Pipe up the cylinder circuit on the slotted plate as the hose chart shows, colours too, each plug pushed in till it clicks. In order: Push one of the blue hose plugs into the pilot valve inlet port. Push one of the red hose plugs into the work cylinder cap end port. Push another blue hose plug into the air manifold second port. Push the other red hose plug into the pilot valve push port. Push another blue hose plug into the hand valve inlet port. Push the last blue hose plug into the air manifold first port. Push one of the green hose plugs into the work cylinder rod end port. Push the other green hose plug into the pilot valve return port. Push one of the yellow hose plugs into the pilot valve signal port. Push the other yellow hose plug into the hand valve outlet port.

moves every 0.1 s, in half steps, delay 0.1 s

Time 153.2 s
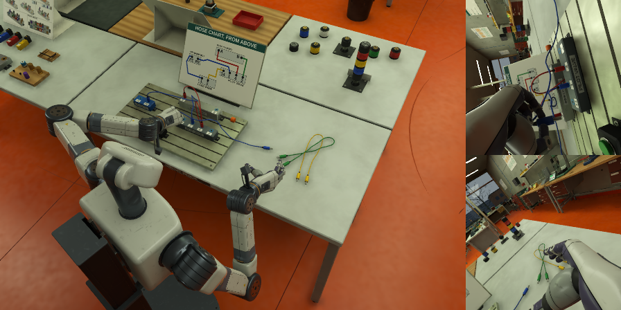C552 R517794466490538592599506509096t515488623i521606624m504606625r487607622l472604602e498847377 L417814551470553579406499465002t516466606i518443608m507455562r490457556l478458550e327771503

L398504558503476499500
L398510560503476499500
Re501500498 L400520558502478501500e460498455
L409532553502482501500
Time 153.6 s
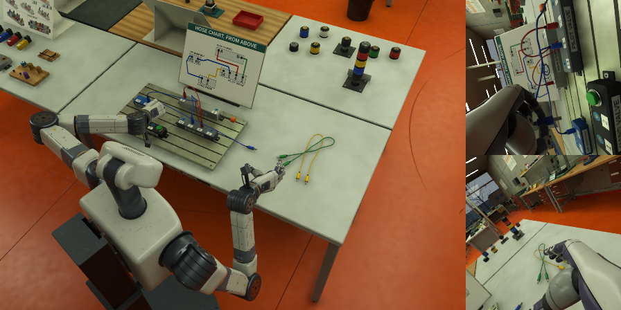C552 R517794466490538592599506509096t515488623i521606624m504606625r487607622l472604602e498847377 L396816563458552574413499451002t516466606i518443608m507455562r490457556l478458550e318770493

L428544544
L448554531500496500500
L472550516
L487542505
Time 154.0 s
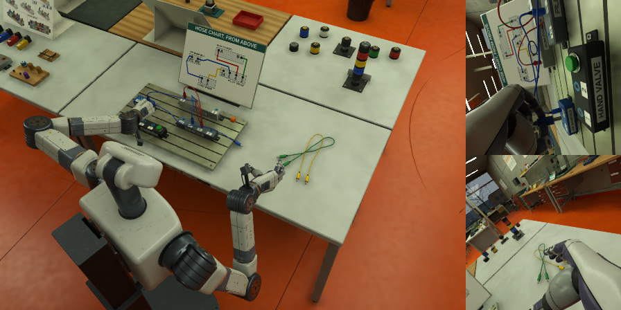C552 R517794466490538592599506509096t515488623i521606624m504606625r487607622l472604602e498847377 L385825569454552572415500447002t516466606i518443608m507455562r490457556l478458550e316770490

L497524501
hold
hold
hold
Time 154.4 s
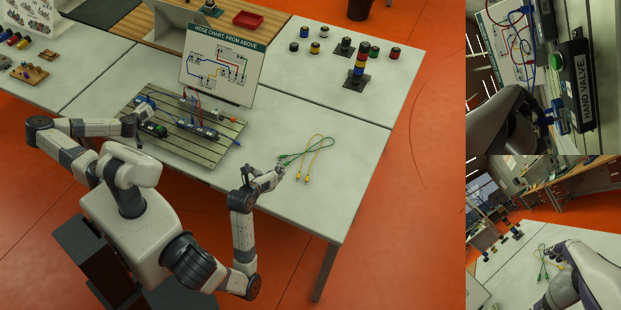C552 R517794466490538592599506509096t515488623i521606624m504606625r487607622l472604602e498847377 L384829569454552572415500447002t516466606i518443608m507455562r490457556l478458550e316770491

hold
L504506500510500502500
L508510497517500505500
L508514497517502505500
L507512499516502504500
